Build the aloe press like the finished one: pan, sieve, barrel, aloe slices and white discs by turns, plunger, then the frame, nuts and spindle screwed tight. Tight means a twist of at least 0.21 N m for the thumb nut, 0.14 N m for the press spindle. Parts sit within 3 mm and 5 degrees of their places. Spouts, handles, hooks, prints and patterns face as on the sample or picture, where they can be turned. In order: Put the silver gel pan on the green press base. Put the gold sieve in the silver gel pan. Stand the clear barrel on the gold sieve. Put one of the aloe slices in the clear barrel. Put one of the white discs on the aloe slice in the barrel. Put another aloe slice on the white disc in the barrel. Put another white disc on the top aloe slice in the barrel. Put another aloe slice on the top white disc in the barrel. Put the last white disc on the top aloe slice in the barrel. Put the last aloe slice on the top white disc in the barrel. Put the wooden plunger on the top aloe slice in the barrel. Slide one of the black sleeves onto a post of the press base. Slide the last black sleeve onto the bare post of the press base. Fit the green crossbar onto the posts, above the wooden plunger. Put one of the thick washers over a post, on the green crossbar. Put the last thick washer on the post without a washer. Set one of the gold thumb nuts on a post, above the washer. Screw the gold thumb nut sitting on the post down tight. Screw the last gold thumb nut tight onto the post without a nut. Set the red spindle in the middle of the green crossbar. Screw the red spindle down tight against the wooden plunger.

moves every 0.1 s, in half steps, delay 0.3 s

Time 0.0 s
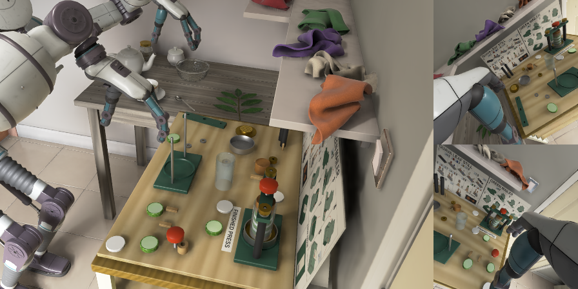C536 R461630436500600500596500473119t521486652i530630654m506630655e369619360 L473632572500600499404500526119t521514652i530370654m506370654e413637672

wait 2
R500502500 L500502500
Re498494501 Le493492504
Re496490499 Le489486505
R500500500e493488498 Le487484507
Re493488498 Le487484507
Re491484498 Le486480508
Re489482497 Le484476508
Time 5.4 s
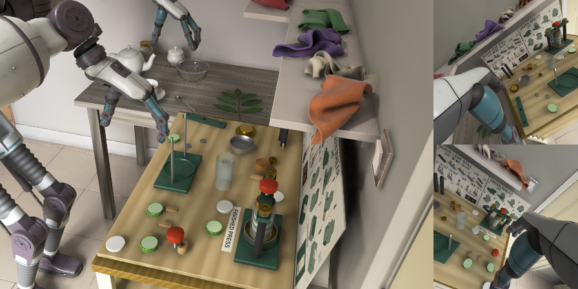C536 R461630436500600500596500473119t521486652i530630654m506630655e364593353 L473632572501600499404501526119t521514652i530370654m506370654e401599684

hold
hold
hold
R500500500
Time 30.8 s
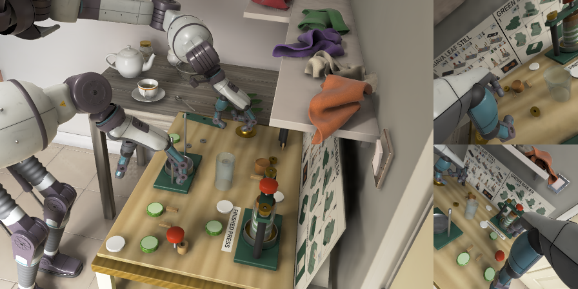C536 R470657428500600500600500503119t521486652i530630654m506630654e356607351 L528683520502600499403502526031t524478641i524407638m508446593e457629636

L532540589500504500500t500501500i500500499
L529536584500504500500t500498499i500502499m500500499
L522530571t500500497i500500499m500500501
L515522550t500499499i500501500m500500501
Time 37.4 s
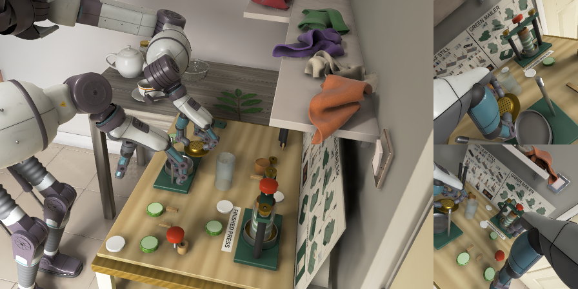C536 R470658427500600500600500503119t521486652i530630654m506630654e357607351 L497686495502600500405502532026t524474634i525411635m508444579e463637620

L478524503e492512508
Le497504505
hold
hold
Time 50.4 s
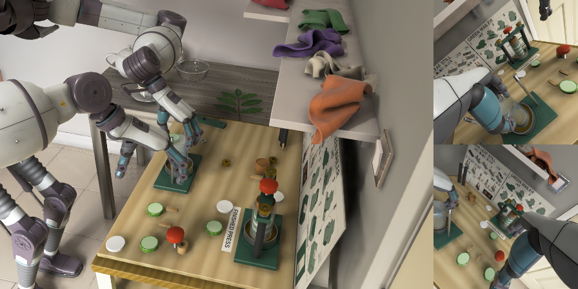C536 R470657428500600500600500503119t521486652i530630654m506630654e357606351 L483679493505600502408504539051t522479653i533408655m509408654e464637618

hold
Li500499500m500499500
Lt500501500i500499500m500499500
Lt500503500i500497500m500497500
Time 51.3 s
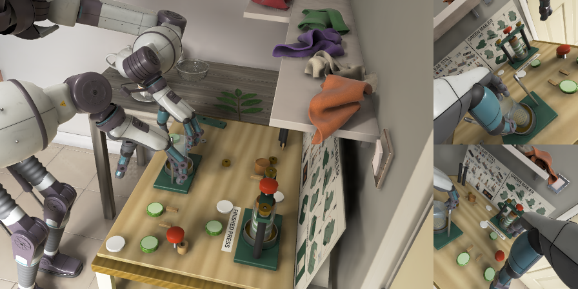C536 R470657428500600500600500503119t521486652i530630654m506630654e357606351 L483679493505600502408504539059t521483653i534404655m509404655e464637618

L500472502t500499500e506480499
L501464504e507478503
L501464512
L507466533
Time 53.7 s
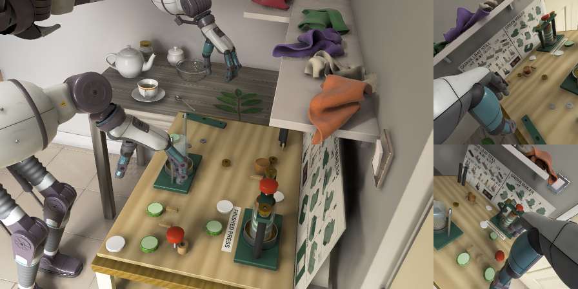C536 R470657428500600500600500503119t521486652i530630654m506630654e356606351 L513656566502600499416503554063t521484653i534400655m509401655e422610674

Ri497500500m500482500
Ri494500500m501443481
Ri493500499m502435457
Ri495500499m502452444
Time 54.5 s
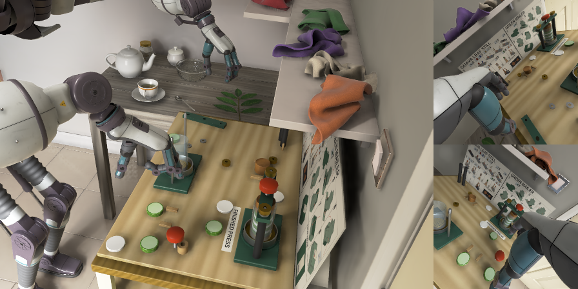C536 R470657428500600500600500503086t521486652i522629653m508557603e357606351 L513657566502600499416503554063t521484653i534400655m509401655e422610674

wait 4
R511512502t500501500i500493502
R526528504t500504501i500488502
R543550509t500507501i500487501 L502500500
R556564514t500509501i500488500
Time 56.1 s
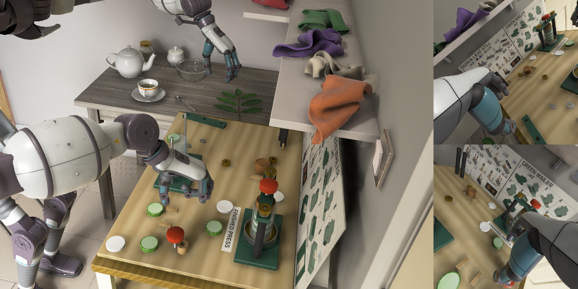C536 R494683432500600500600500509049t522508653i522598647m508554593e378618359 L513656566502600499416503554063t521484653i534400655m509401655e422610674

R543548501501490496500t500508501i502491496m500500497
R526532498501494496500t500499498i501499497m500500499
R512516497t499500498i500499500
Rt500498493i499504499m500500502
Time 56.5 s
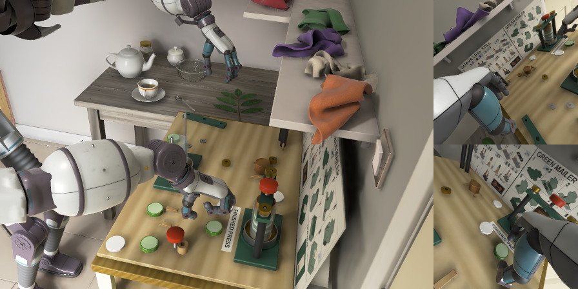C536 R508699433500600500598500519032t524522640i524594639m508554593e388624365 L514657566502600499416502554063t521484653i534400655m509401655e422610674

Rt500499496i499502499m500500501
Rt501499496i500502499
hold
R502504500
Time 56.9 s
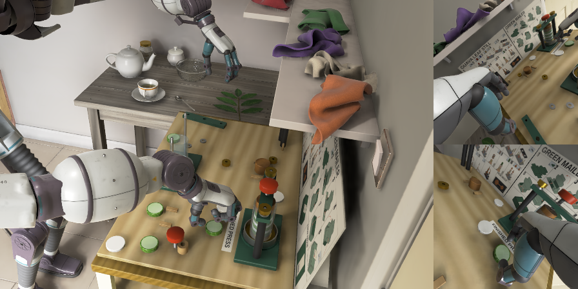C536 R512704433502600501598498521029t523523639i524592638m508554592e390627366 L513656566502600499416503554063t521484653i534400655m509401655e422610674

R502508500
R500510500
R500510500
R500510500
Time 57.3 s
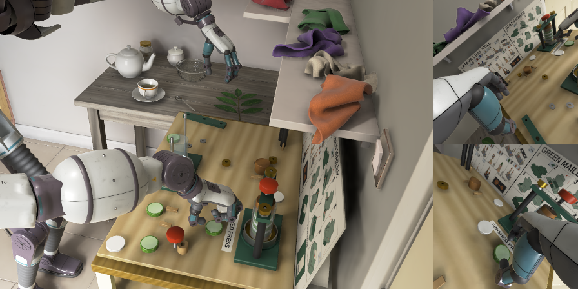C536 R512704433502600501598498521031t524523635i524594637m508554593e390627366 L513656566502600499416503554063t521484653i534400655m509401655e422610674

R500510500
R500510500
R500510500
R500510500
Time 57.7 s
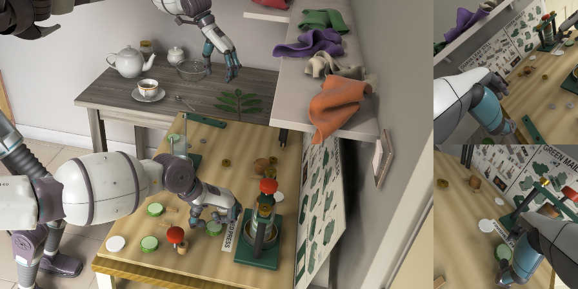C536 R512706433502600501598498521031t524523635i524594637m508554593e391628367 L513656566502600499416503554063t521484653i534400655m509401655e422610674

R500510500
R500510500
R500510500
R500510500
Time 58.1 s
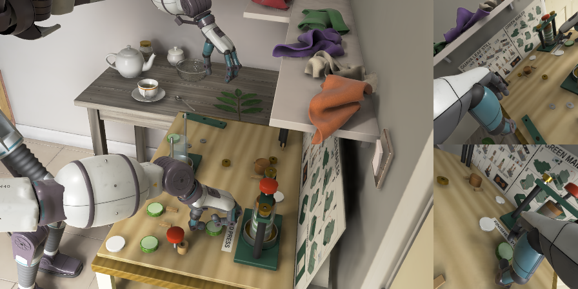C536 R512709433502600501598498521031t524523635i524594637m508554593e391629367 L513656566502600499416503554063t521484653i534400655m509401655e422610674

R500510500
R500510500
R500510500
R500500500
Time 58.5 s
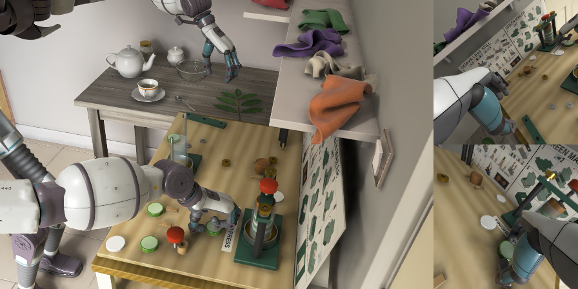C536 R512711433502600501598498521031t524523635i524594637m508554593e391630367 L513656566502600499416503554063t521484653i534400655m509401655e422610674

hold
hold
hold
hold
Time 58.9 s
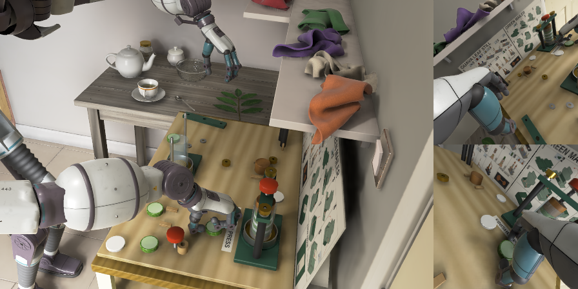C536 R512711433502600501598498521031t524522635i524594637m508554593e391631368 L513656566502600499416503554063t521484653i534400655m509401655e422610674

hold
Rt500504498i501497498
Rt500505498i501495498
hold
Rt500499500i500500499
Rt500501499i500498499m500500497
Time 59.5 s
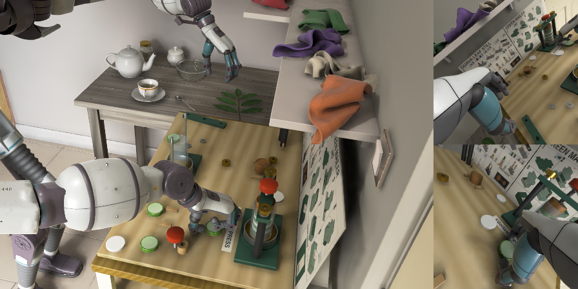C536 R512711433502600501598498521030t524523634i524593636m508554593e391631368 L513656566502600499416503554063t521484653i534400655m509401655e422610674

Rt500502500m500499496
R500494502t500503500m500500496
R498484502i500497500m500500496
R497470515m500500496
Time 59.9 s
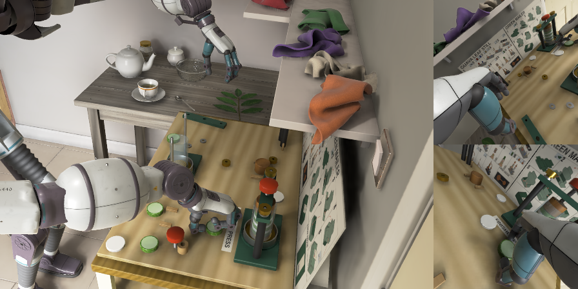C536 R512711433502600501598498521027t524525633i525591635m508554592e391631368 L513656566502600499416503554063t521484653i534400655m509401655e422610674

R496458536500504500500t500503499m500500496
R493450559498506500500
R492442574498508500500e530486514
R490438584500508500500e535484517
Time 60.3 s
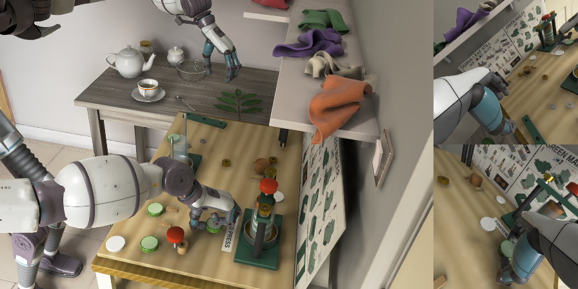C536 R512708434502600501598498521026t524526633i525590635m508554586e391630367 L513656566502600499416503554063t521484653i534400655m509401655e422610674

R487438587500508500500e537488520
R484440586500510500500e543488525
R482440586500510502500
R479440587500508502500
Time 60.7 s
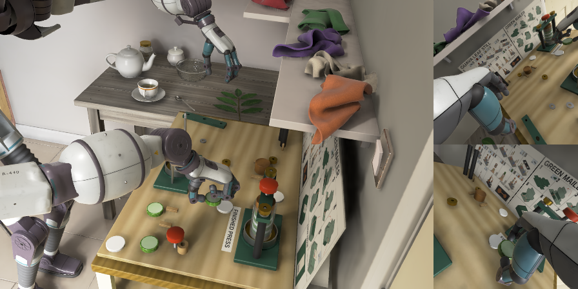C536 R510696449503600500599497516025t524527633i525590635m508554584e396627370 L513656566502600499416503554063t521484653i534400655m509401655e422610674

R472444586498508500500
R462452584498506500500e544486533
R449460583500504500500e540486532
R439470575500504500500e530494526
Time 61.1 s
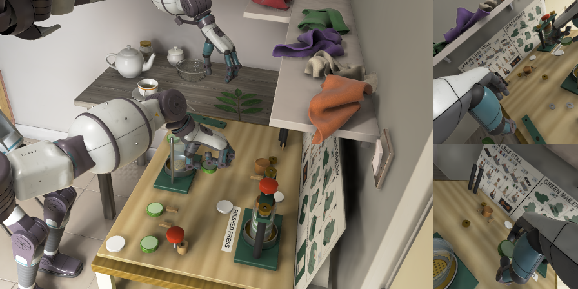C536 R506682468502600501600498509025t524527633i525589635m508554584e405625376 L513656566502600499416503554063t521484653i534400655m509401655e422610674

R430488561500502502500e518506518
R434500546i500497499m500501499e510506510
R448508526
R466506514
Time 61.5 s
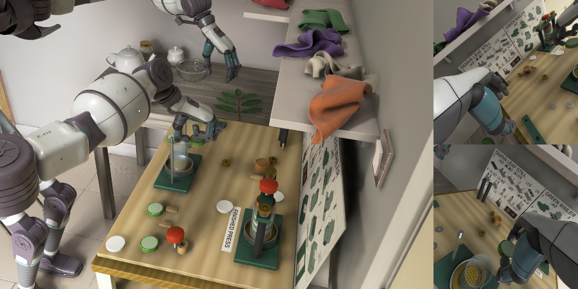C536 R495674486503600500600497504024t524527633i525589635m508554584e413623382 L513656566502600499416502554063t521484653i534400655m509401655e422610674

Rt500502500
hold
hold
R500500500
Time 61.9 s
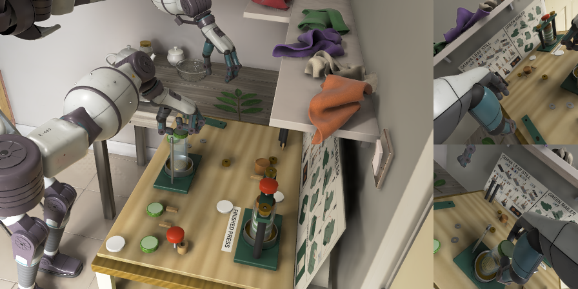C536 R484674493503600500600497504024t524528633i525589635m508555583e414625383 L513656566502600499416503554063t521484653i534400655m509401655e422610674

R498504500
R498512498
R498516498
R500516498
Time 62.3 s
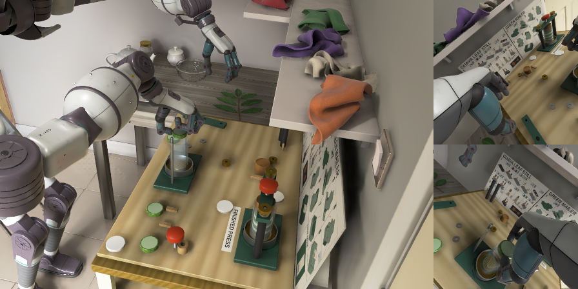C536 R484674493502600500600498504024t524528633i525589635m508555583e414625383 L513656566502600499416503554063t521484653i534400655m509401655e422610674

R500512500
R500506500
hold
hold
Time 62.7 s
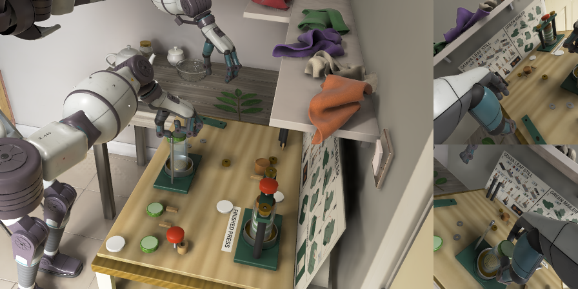C536 R483677493502600500600498504024t524528633i525588635m508555583e414627383 L513656566502600499416503554063t521484653i534400655m509401655e422610674

Ri500499500
Rt500501500i500499500
Rt500499500i500501500
hold
Rt500498500i500501500
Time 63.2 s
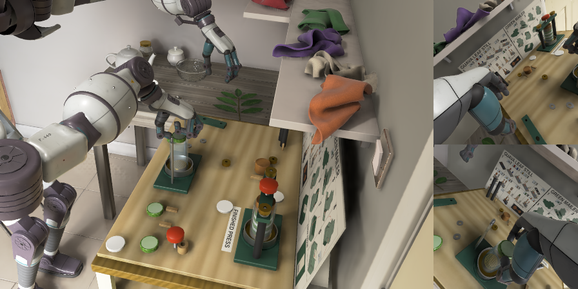C536 R483678493502600500600498504024t524528633i525589635m508555583e414627383 L513656566502600499416503554063t521484653i534400655m509401655e422610674

Rt500498500i500501500
Rt500496501i499503501
hold
Rt500498501m500499503
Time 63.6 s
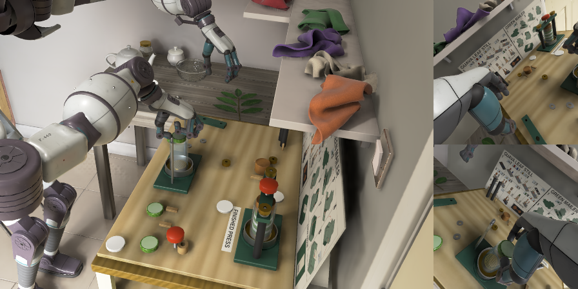C536 R483678493502600500600498504026t524526633i525590635m508555583e414627383 L513656566502600499416503554063t521484653i534400655m509401655e422610674

Ri500501501m500499506
R502496500m500500507
R504486499m500500506
R517480492500498500500
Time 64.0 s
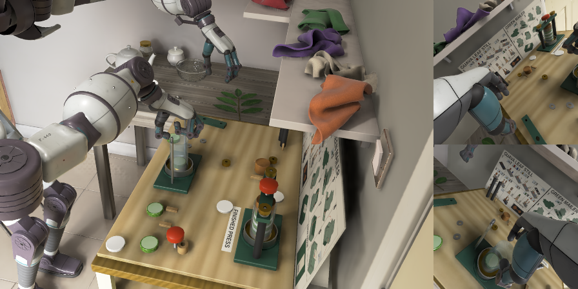C536 R483678493502600500600498504031t524523634i524593636m508554585e414627383 L513656566502600499416503554063t521484653i534400655m509401655e422610674

R539480483500494500500m500500502e499478494
R563486471500492500500e498476492
R579496460500490500500e493486489
R583514449500488500500e490498490
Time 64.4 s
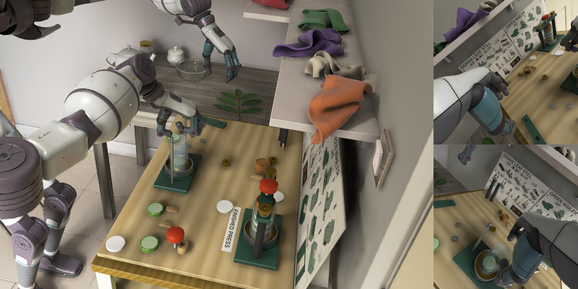C536 R486675492502600500600498506031t524522635i524593637m508554592e414626383 L513656566502600499416503554063t521484653i534400655m509401655e422610674

R581526441502488500500e485502487
R570542437502488498500e483510487
R559554435502488498500e480516486
R549562434502488498500
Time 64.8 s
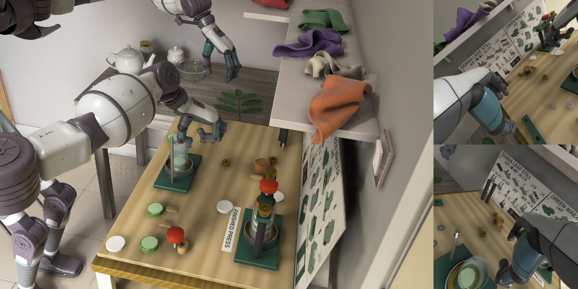C536 R503675482501600500599499514031t524522635i524593637m508554593e413622382 L514656566502600499416503554063t521484653i534400655m509401655e422610674

R540570432500488498500
R529572436500490498500
R520572442502490500500
R514562452502492500500e484516491
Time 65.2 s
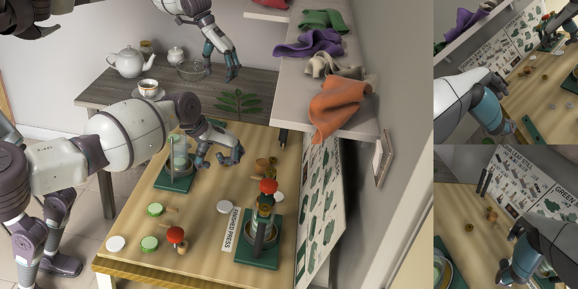C536 R514685470502600501598498522031t524522635i524593637m508554593e410625379 L513656566502600499416503554063t521484653i534400655m509401655e422610674

R507548468500496498500e488510494
R503528485
R501512494
R500502500500500500500
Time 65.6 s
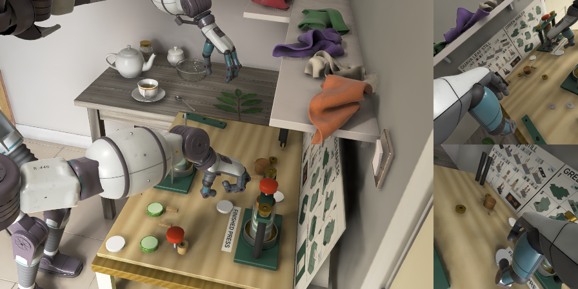C536 R519701457501600501596498529031t524522635i524593637m508554593e405630377 L513656566502600499416503554063t521484653i534400655m509401655e422610674

hold
hold
R500516500
R500532502
R498536502
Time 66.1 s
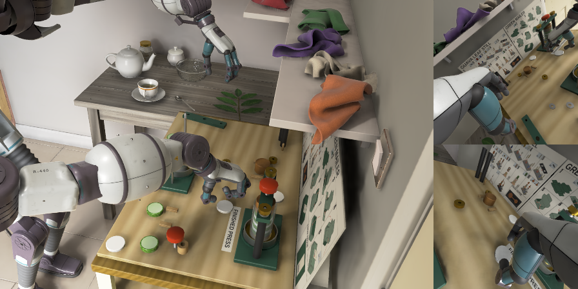C536 R519704455502600501596498530031t524522635i524593637m508554593e405631377 L513656566502600499416503554063t521484653i534400655m509401655e422610674

R500524500
R500512498
hold
hold
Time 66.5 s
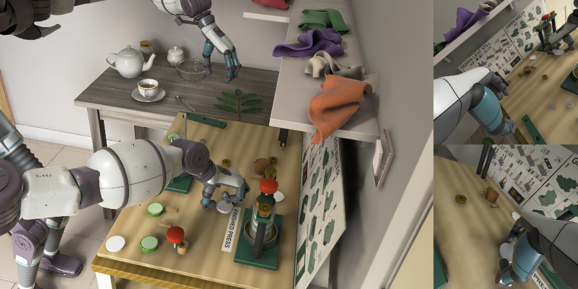C536 R519710456502600501595498530031t524522635i524593637m508554593e405634378 L513656566502600499416503554063t521484653i534400655m509401655e422610674

hold
Rt500504499i500497499
Rt500505499i500495499
hold
Ri500497499
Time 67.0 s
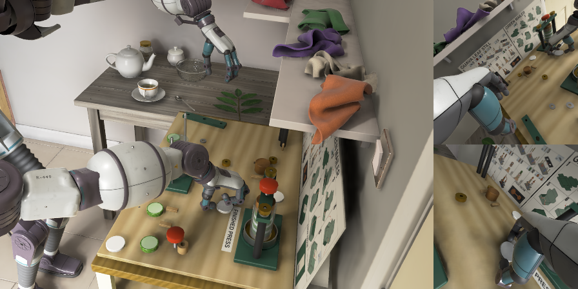C536 R519711456502600501596498530031t524523634i524593637m508554593e405635378 L513656566502600499416503554063t521484653i534400655m509401655e422610674

Rt500497501
Rt501500500i500496498m500500499
Rt500505498i501492498m500499496
Rt500509497i501491497
R502492500m500500496
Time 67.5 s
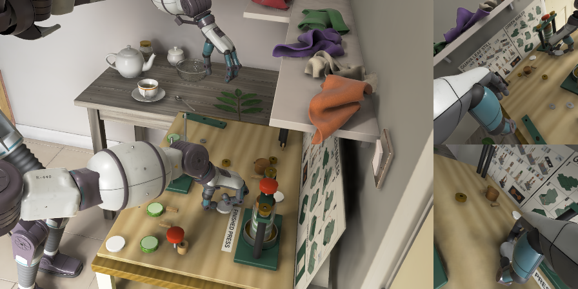C536 R519711456502600501596498530025t524526634i525588635m508554593e405635378 L513656566502600499416503554063t521484653i534400655m509401655e422610674

R502478500i501489497m500500496
R499456506m500500496
R495432515i502489497m500500496e507466494
R488416529500502500500e509460496
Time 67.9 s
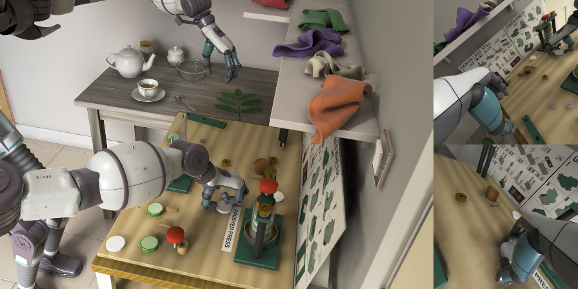C536 R519710456502600501596498530025t524526634i525588635m508554588e405634378 L513656566502600499416503554063t521484653i534400655m509401655e422610674

R480414546500508500500m500500496e513466501
R470420558500512500500e518472506
R461426564498512502500m500501497
R454434568498512502500
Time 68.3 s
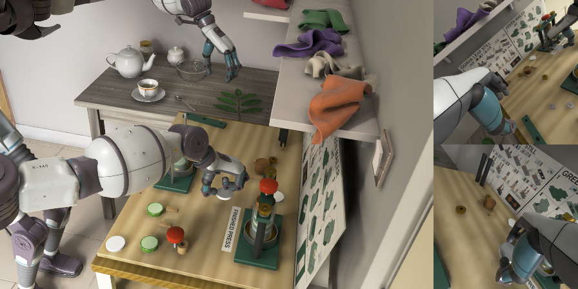C536 R518697459502600501596498529025t524526634i525588636m508554583e405628377 L513656566502600499416503554063t521484653i534400655m509401655e422610674

R446440572500514500500
R436454572500514500500m500501499e522488516
R428466570500512502500e522490518
R424480562500512502500e520498518
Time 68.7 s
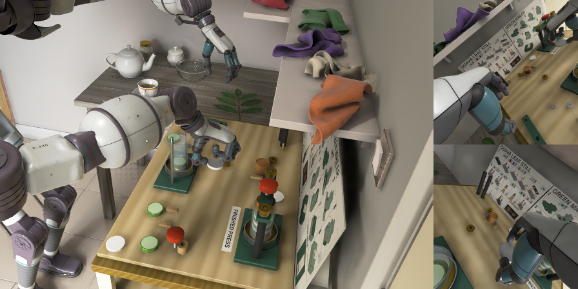C536 R510680472502600500598498520025t524526634i525588636m508555580e409623378 L513656566502600499416503554063t521484653i534400655m509401655e422610674

R422494556498510502500e518506518
R432506544498508502500e513512513
R449508528500506500500e508510510
R468510513500504502500
